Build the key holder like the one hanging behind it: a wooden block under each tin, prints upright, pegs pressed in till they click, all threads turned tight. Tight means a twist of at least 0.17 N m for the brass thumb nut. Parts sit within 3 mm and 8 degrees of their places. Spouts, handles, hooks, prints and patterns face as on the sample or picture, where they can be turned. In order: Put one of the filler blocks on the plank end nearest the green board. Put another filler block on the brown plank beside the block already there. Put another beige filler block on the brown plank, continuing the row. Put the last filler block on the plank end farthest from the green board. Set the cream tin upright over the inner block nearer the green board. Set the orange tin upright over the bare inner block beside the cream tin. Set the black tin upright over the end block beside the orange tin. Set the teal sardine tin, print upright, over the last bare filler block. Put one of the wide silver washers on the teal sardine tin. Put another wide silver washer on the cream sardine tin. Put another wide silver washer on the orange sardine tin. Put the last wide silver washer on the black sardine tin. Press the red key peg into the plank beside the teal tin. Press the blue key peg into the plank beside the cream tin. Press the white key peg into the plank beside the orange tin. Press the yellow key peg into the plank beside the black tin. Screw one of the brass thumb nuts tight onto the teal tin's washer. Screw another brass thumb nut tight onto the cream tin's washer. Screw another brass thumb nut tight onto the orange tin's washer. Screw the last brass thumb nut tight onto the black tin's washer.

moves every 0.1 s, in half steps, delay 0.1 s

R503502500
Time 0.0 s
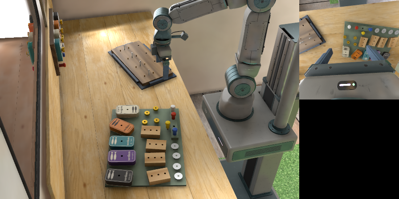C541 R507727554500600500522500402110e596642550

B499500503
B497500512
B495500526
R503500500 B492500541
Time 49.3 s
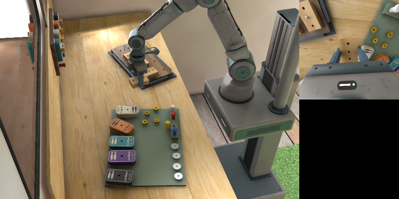C541 R481766589500600500539500408051e554653583

R483500618500494500500
R483500618
R483500618500496500500
R481502617501494501500
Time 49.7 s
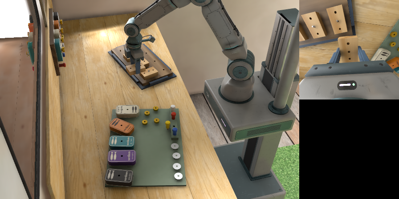C541 R476766613500600500542499409051e549657593

R481500617501494501500
R481500617500496500500
R483500618500496500500
R483502618501496501500
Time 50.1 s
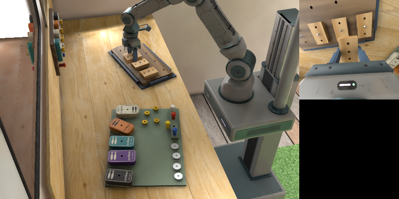C541 R472766637500600499546499411051e544663604

R483500615501496501500
R483500615500496500500
R481500617500496500500
R481502617501496501500
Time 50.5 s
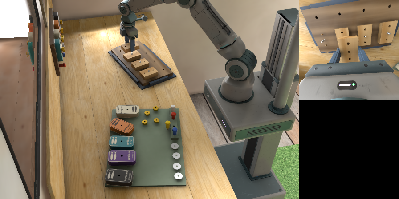C541 R468766660501600499549499413051e539673616

R482504611501496501500
R485506600501496501500
R491512576
R495514551
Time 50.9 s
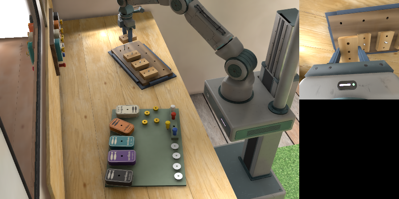C541 R464768681500600500551500414051e534687628

R499510523
R501504507500500500500
hold
hold
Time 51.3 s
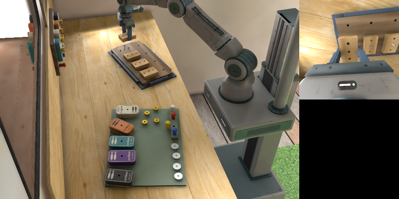C541 R463769684500600500551500414051e534691630

hold
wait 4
R504502499
hold
hold
